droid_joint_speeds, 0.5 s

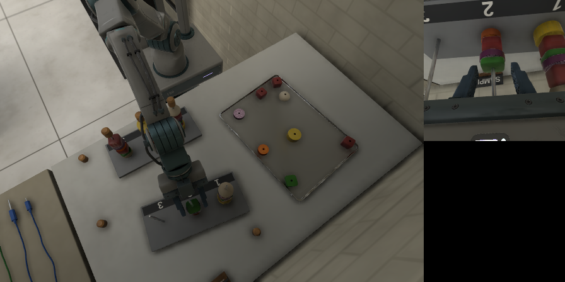R joints 47 32 38 86 -25 32 6, 703 -219 86, 59 -10 -80, 16 99 0, 51. Torso joints 352. Base. Camera 804 -213 712, -35 20 -92, 51 86 -1

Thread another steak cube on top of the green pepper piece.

[0.04, 0.00, 0.06, -0.02, -0.03, 0.05, 0.01, 0.53, 0.000, 0.000, 0.000, 0.000]
